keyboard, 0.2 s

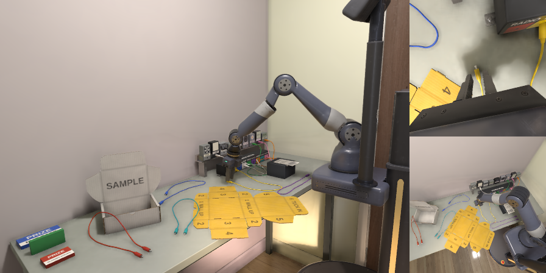R 109 520 1442, -15 98 12, 63 0 77, 25. Base. Camera 549, -1 20 98, 100 4 0

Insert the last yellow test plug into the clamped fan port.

> f11 w1 e1
